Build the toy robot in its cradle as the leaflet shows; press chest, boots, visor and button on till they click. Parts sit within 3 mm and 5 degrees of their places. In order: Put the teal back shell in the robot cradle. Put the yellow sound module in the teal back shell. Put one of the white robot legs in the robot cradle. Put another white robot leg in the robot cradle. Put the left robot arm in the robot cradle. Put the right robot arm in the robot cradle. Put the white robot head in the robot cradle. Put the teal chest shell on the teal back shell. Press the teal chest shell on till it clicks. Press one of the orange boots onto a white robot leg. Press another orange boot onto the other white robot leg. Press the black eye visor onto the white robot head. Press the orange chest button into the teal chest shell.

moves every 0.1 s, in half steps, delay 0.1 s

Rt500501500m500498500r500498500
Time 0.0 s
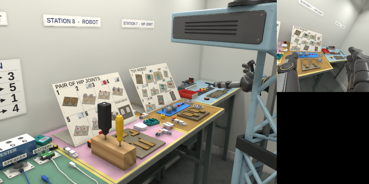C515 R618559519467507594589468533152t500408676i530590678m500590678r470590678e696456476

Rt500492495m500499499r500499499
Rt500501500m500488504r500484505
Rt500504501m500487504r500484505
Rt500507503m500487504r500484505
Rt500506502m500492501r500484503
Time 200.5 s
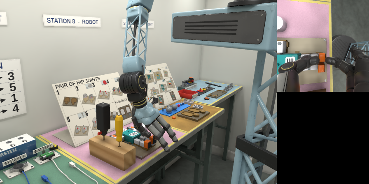C515 R518616473531593520572490431015t500478658i530594677m500517660r470594676e511449509

hold
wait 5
R500502500
hold
R500502500
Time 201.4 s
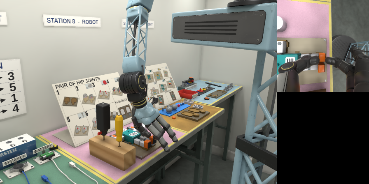C515 R518617473532593519572490431015t500478658i530594677m500517660r470594676e511449509

R502502500
R502502500
R500502500
R500502500
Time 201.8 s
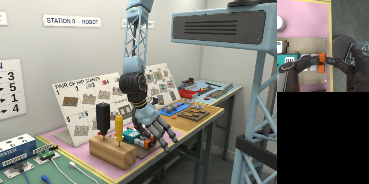C515 R518617473532593519572490431015t500478658i530594677m500517660r470594676e511450509

R500502500
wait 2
Rm500481488
R500502500t500511495m500479486
R500504498
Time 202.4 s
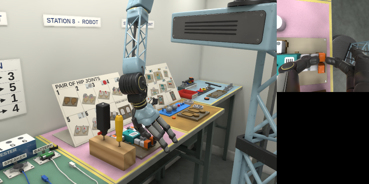C515 R518617473532593519572490431015t500478658i530594677m500517660r470594676e510450509

R502506498
R502508500
R502510500
R502512500
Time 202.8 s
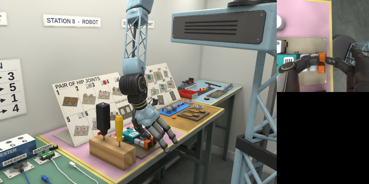C515 R518618473531593520572490431015t500478657i530594677m500517660r470594676e510451509

R502514500
R502514500
R502516498t500512494m500480489
R502518498
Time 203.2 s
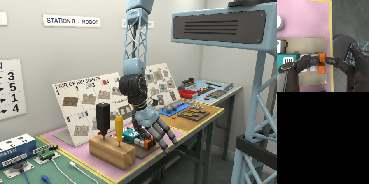C515 R518619473531593520572490431016t500478657i530594677m500517659r470594676e510452509

R500500500500500500500
hold
hold
hold
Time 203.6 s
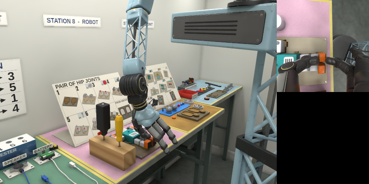C515 R518619473531593520572491431015t500478657i530594677m500517659r470594676e510451509

hold
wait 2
R502502502
R502500502
R500500502
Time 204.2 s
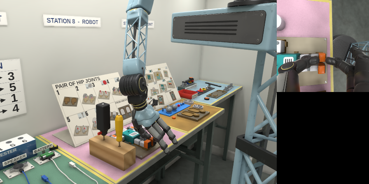C515 R518619473531593520572490431015t500478657i530594677m500517659r470594676e510451509

hold
Rt500511495m500481490
Rt500512494m500479488
Rt500509496m500484492
Rt500503499m500494498
Rt500499500m500500501
Rm500501500
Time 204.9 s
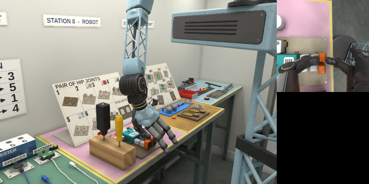C515 R518618473531593520572490431015t500478657i530594677m500517660r470594676e510451509

Rt500498500
Rm500501500
Rt500496500i500504498m500504500r500504498
Rt500493501i500513494m500509500r500512494
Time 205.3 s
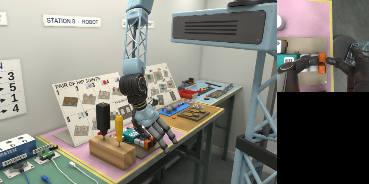C515 R518619473531593520572490431020t500476657i530595676m500519660r470595676e510451509

Ri500519489r500516491
Rt500498500i500520487m500505500r500520488
Ri500516488m500501500
Rt500501500i500512491r500510493
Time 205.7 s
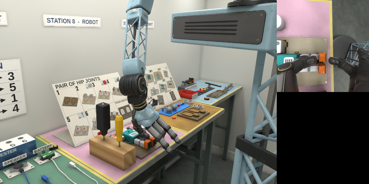C515 R518619473531593520572490431032t500471657i530617663m500526660r470616664e510451509

Ri500507494r500508494
Rr500507495
hold
Ri500503497
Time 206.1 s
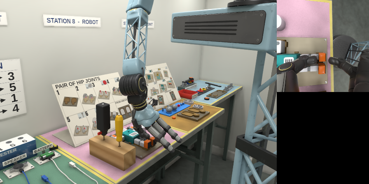C515 R518619473531593520572490431031t500472658i530620661m500526660r470625657e510451509

Ri500503497
R502498500t500501500i500505495m500499500
R502488500i500505496
R500474500t500503499i500503497m500496499r500498502
R501462496t500499500i500505495m500500501r500500499
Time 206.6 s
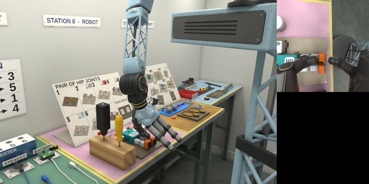C515 R518616474531593520572491431029t500473657i530621661m500525659r470624657e511449509

R503452490t500501500i500503497m500498500r500499500
R505438482i500505495m500500501r500501499
R504426472500500498500m500498499r500503497
R495414463500496498500i500503497m500500501r500503497
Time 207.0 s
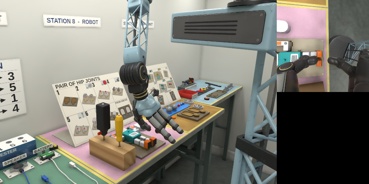C515 R518603470531593520572491431027t500473658i530619662m500524660r470621661e512437507

R482406457500490498500m500501500r500505496
R468406457500480498500i500506495m500501500
R458412457500472498500r500505496
R449424462498466498500i500508493r500504496
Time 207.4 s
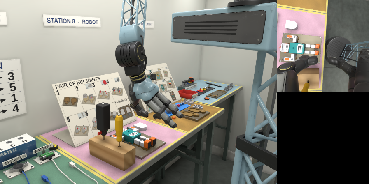C515 R512583461528593524581491442027t500474658i530622660m500524660r470623659e509419498

R444438465498462498500i500503497r500502498e488446458
R443450473498462498500e487460462
R443458475498462500500
R442466479498462500500
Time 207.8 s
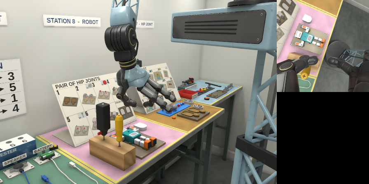C515 R500572455522593530594489466027t500474658i530624657m500524660r470625657e507408489

R444472482498462500500
R448476484498462500500
R448478484498462500500
R447480486498462500500
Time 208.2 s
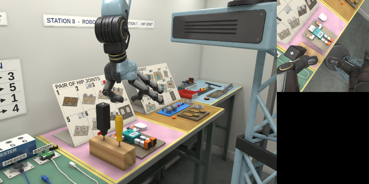C515 R488566452514593534599488494027t500474658i530625657m500524660r470625656e505404483

R447484488496462499500
R447488490496462499500
R449490490496462499500
R449490490498462500500
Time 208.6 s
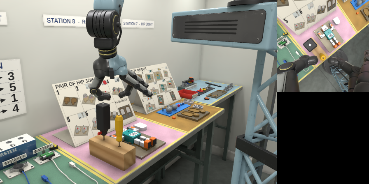C515 R477563449505594534596487523027t500474658i530625657m500524660r470625656e504401480

R449492492498462500500
R448494494496462499500
R448496494496462499500
R450498495496462497500e501506504
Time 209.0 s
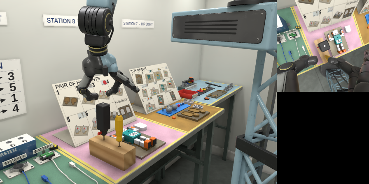C515 R465562448497595532586486549027t500474658i530625657m500524660r470625656e504401478

R450500495496462497500
R450500497496462497500
R450502499498462498500
R450504499498462498500
